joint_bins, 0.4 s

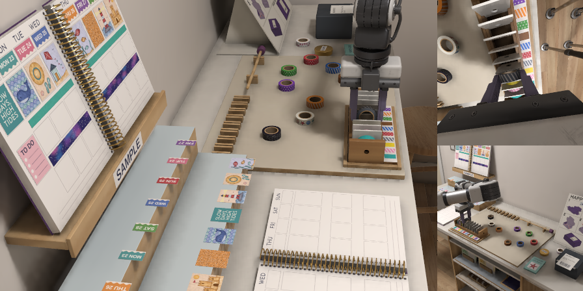R joints 46 101 -102 135 -91 75 -12, 561 110 86, 0 -2 -100, -99 -17 0, 41. Torso joints 648. Camera 442 1105 647, 35 -77 -53, -93 -37 -8

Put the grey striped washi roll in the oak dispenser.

131 123 121 127 121 122 125 91 128
